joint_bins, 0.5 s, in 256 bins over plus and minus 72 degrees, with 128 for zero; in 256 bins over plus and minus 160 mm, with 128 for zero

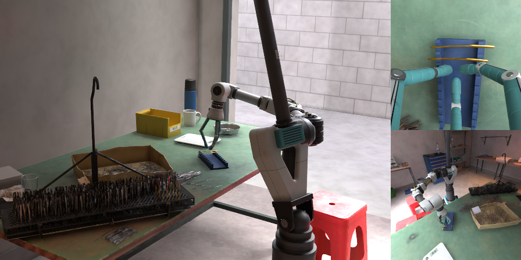R joints 102 45 -72 66 -93 95 -16, 747 -267 62, 7 15 -99, -81 -57 -14, 13, tips 0 -13 199, 11 6 200, -11 7 199. Torso joints 135. Base. Camera -1055 1460 843, 71 -65 -27, -67 -74 1

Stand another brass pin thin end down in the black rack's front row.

129 119 123 117 121 130 125 19 128 128 128 128 128 128 128 128 128 128 128 128 128
